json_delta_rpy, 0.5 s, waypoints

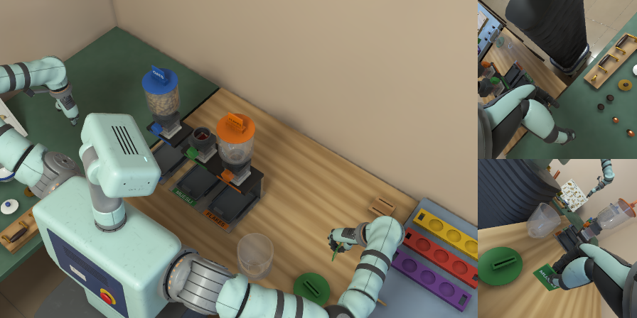R 447 -391 161, 0 3 -100, -9 100 3, 0, tips 13 33 105, 17 46 105, 3 46 105. L 291 497 287, 7 54 -84, 4 84 55, 31, tips 13 -9 104, 12 -69 105, 5 -37 62. Base. Camera -247 -555 1478, 48 35 -80, 58 -81 -1

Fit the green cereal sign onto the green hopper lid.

{"right": {"position": {"x": -41.6, "y": 15.3, "z": -31.6}, "rotation": {"roll": 0.5, "pitch": 0.4, "yaw": 32.5}, "thumb": {"thumb_x": 0.4, "thumb_y": 7.3, "thumb_z": -2.2}, "index": {"index_x": 0.0, "index_y": -5.0, "index_z": -2.0}, "middle": {"middle_x": 0.2, "middle_y": -2.4, "middle_z": -1.3}}, "left": {"position": {"x": 0.0, "y": 0.1, "z": 0.1}, "thumb": {"thumb_x": 0.2, "thumb_y": -0.3, "thumb_z": 0.5}, "index": {"index_x": 0.0, "index_y": 0.2, "index_z": 0.0}, "middle": {"middle_x": 0.0, "middle_y": -0.1, "middle_z": -0.6}}, "base": {"forward": 0.2, "left": 0.1, "turn_left": 0.0}}
